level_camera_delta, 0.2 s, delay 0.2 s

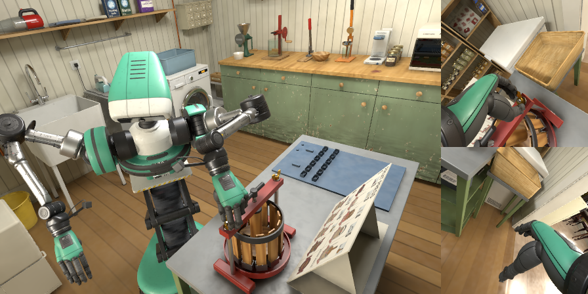R -559 775 594, 0 100 -1, 59 0 -80, 96, tips 15 -12 123, 21 105 125, 4 106 125, -12 107 122, -28 104 102. L -32 547 531, 0 100 0, -45 0 89, 21, tips 22 -29 124, 22 -65 125, 7 -65 125, -10 -41 61, -22 -39 55. Base. Camera 808, -5 50 86, 99 10 0

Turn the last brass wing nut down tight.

R500500500t500500500i500501500m500500500r500500500l500500500 L501467512500483500519t492512500i502488500m500490500r500501505l501500503 B500500500
